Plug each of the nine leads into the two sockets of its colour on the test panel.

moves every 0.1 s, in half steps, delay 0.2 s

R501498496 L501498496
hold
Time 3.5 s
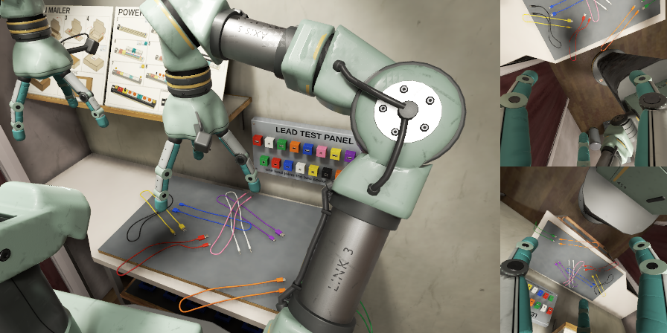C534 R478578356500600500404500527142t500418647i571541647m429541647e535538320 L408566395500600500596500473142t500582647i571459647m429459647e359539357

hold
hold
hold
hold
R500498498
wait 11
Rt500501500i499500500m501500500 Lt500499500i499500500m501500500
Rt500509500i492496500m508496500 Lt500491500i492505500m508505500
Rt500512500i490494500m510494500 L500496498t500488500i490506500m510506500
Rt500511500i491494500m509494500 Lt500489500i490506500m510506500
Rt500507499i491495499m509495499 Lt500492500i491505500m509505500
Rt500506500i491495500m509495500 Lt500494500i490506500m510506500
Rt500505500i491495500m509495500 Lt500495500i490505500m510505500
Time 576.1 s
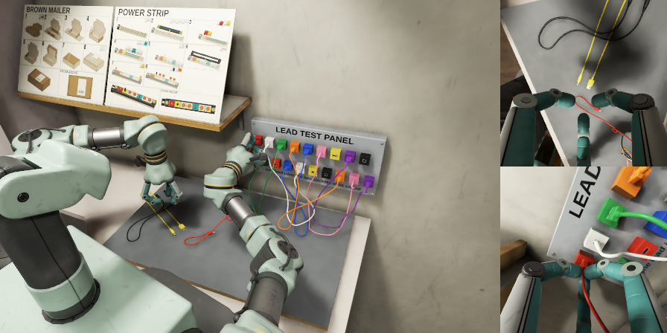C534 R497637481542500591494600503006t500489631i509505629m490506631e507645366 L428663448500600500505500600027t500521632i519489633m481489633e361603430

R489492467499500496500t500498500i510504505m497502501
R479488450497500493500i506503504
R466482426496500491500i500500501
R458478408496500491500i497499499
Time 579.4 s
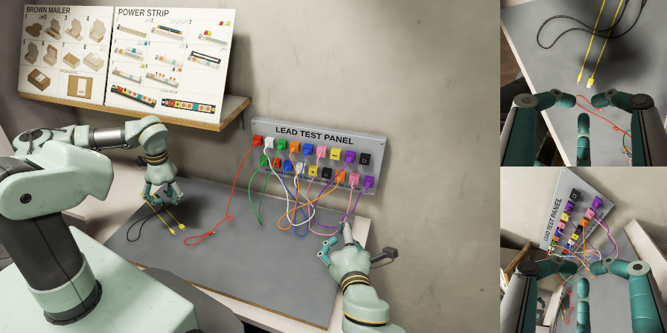C534 R548653394505512599500599488021t500481632i516509633m484509633e570644270 L430663448500600501510499600024t500520632i517490632m482490632e361603430

L581540469516590491500t500498499i496502499m504502499
L581548469515594489500t500499500i500500501m501500500
L579552471515594487500t500500501i502499501m499499501
L576558472513590487500e540528513
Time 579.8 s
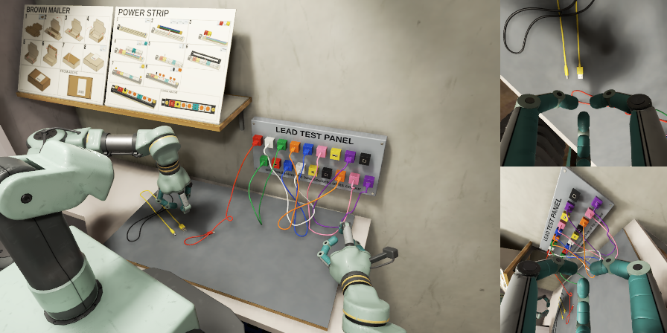C534 R548653394505512599499599488021t500481632i516509633m484509633e570644270 L441669444504600507547492588019t500519632i514492631m485492631e368605433

L574558474509582486500e542532514
L563550478507562487500e541528509
L549540483504540491500
L529524488503522495500
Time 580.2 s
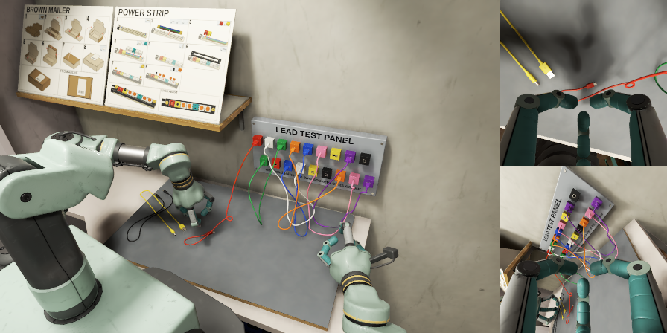C534 R548653394505512599500599488021t500481632i516509633m484509633e570644270 L453678440515598510583482553021t500519633i516491632m485491632e375609435

hold
hold
hold
hold
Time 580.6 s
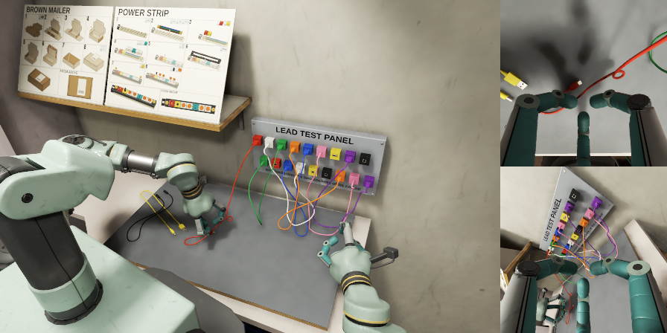C534 R548653394505512599499599488021t500481632i516509633m484509633e570644270 L460683438520598509590478537021t500519633i516491632m484491632e379612436

hold
hold
L496498499
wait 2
L498498500
hold
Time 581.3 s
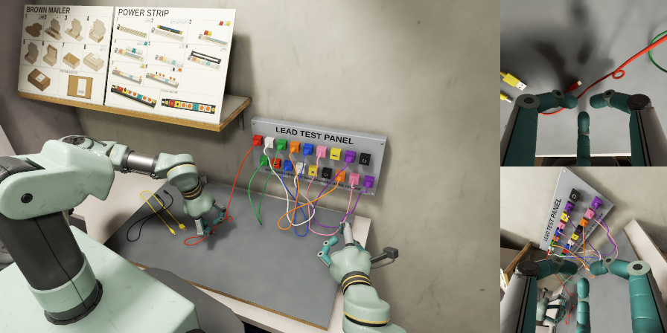C534 R548653394505512599500599488021t500481632i516509633m484509633e570644270 L460683438521597509590478536021t500519633i516491632m484491632e379612436

hold
L496506509
L493516521498498500500
L488532536
L488540544
L491542539
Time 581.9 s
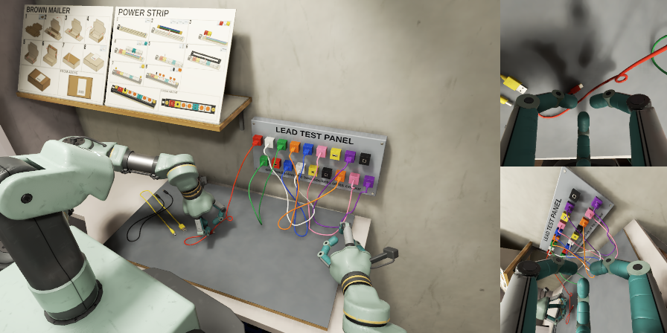C534 R548653394505512599499599488021t500481632i516509633m484509633e570644270 L460685440520598508590478537021t500519633i516491632m484491632e379613436

L497538522
L508526502
L514518485
L517510481
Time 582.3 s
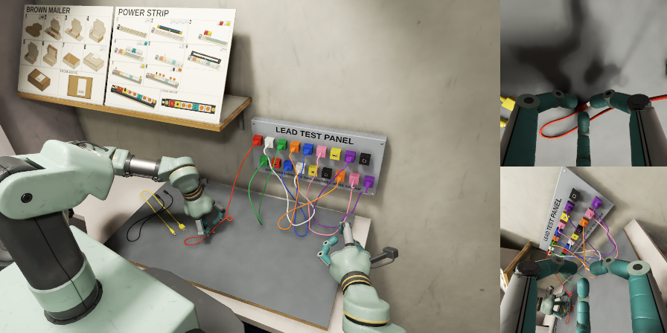C534 R548653394505512599500599488021t500481632i516509633m484509633e570644270 L458692446521598508590478537021t500519633i516491632m484491632e378616436

L512510482
L507510489m499500501
L503512495
L500506498
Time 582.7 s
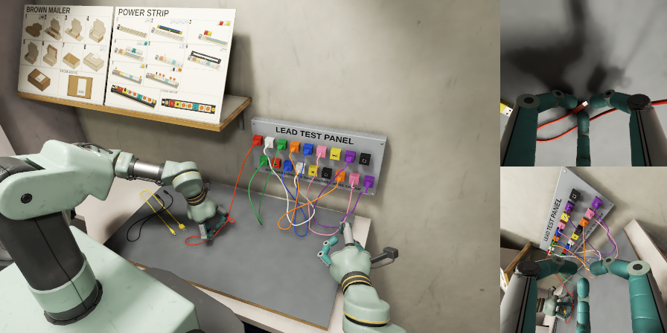C534 R548653394505512599500599488021t500481632i516509633m484509633e570644270 L461693444521598508590478538020t500519633i516491632m486491631e381618436

Li500500501
Lt500494500i497502501m503502501
hold
Li496502501m504502501
